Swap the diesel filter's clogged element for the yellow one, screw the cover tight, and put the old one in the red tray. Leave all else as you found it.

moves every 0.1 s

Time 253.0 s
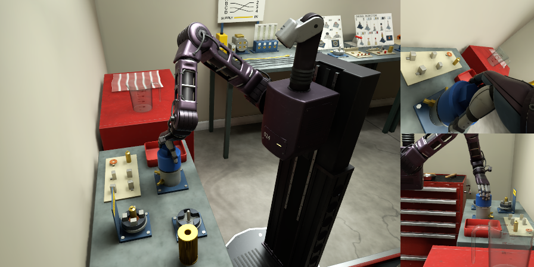C531 R470643448501600500440500580078t513493604i518584605m504583605r489583602l477582589e493553477

R501500500500473500500t499507501i500490502r500495500l500497502
R501500500500459500500t500524501i499481501m500493500
R501499499500447500500t500538499i499475501m500490500e496501543
R502500499499440500500t500534500i500479501m500491500e490514562
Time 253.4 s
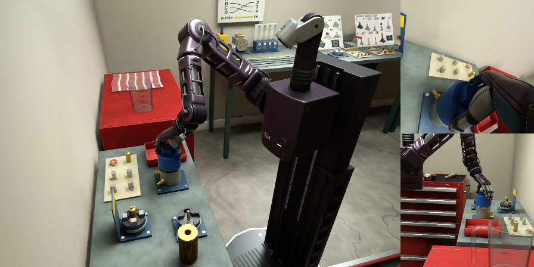C531 R470643448500600501406500533075t514495604i517582605m504582605r489578602l477579590e493552486

R502500500499439500500t499534502i500475499m500486499r500492500l500494502e485534581
R502500500499438500500t499529502i500477499m500487499r501496500l500493502e488551590
R501500500499439500500t499526503i499478500e496561587
R501500501500442500500t499529503r501497500l500498500e505556571
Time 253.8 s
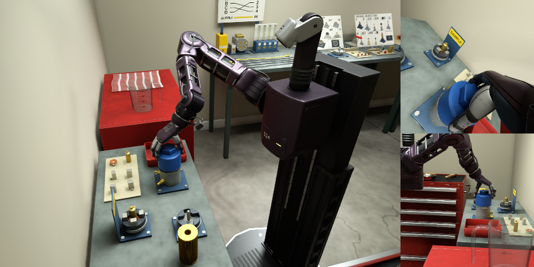C531 R470642448501600500412501452076t514493604i518581605m503582605r489577602l477572592e489568518

R501500501500445500500t499529503m500489500
R501500501500449500500t498532502m500488500
R500500501499454500500t499545499i499472498m500484499r500495500e507517520
R500500501499457500500t499547498i499470498e500527513
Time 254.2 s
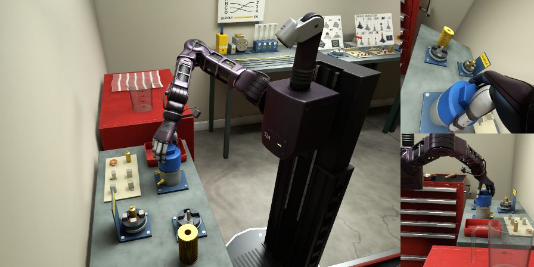C531 R471642448500600501462501408075t514494605i518582605m503582605r489577602l477572592e492578531

R499501501499456500500m501483499e495533508
R499500500499453500500t498545498r501494500e490534499
R499500500499450499500i500469498
R499500500499445499500m500482499
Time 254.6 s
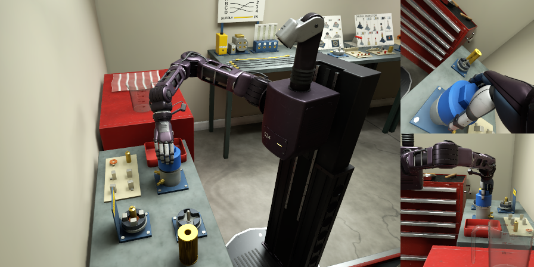C531 R471642448499600501525501403075t514495605i519582605m504583605r489577602l477572592e489590531

R499500500499441499500t497544498e479508466
R499500500499439499500e478503458
R500500499499442499500e481490453
R500501498500449498500e488467449
